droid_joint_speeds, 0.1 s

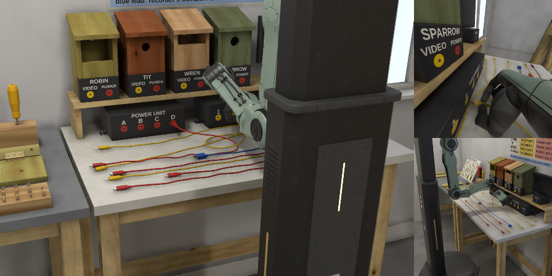R joints -1 -2 106 -40 -83 103, 556 -125 31, 46 -4 -88, -9 -100 0, 0, tips 23 41 129, 26 66 131, 8 54 75, -14 52 68. Torso joints 673. Base. Camera -976 626 630, 86 -36 -36, -38 -93 1

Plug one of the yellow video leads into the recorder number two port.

[0.00, 0.00, 0.00, 0.00, 0.00, 0.00, 1.00, 0.000, 0.000, 0.000, 0.000, 0.000, 0.000, 0.000, 0.000, 0.000, 0.000, 0.000, 0.000, 0.000, 0.000, 0.000, 0.00]
